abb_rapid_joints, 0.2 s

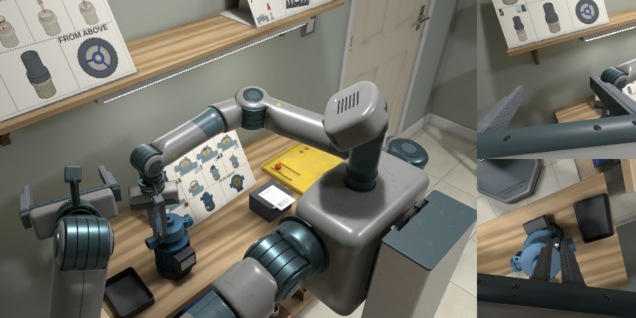R joints 99 -16 -96 75 -79 84 -60, 507 250 1013, 0 0 -100, 51 86 0, 15. L joints 14 75 61 129 -82 89 20, 411 480 1396, 92 -26 -28, -28 -96 -3, 128. Torso joints 724. Base. Camera -288 668 1939, 58 -54 -61, -68 -73 -1
T_ROB_R: MoveAbsJ [99.4,-16.0,-96.0,74.6,-79.2,83.8,-59.9], vmax, fine, tool0;
T_ROB_R: g_MoveTo 15.3;
T_ROB_L: MoveAbsJ [14.1,74.8,60.9,129.4,-81.8,89.0,19.9], vmax, fine, tool0;
T_ROB_L: g_MoveTo 128.0;
Set_torso [724.2];
Set_base [0.0,0.0,0.0];

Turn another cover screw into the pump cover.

T_ROB_R: MoveAbsJ [98.4,-15.9,-94.9,74.4,-80.2,85.0,-93.8], vmax, fine, tool0;
Set_base [0.0,-0.1,0.0];
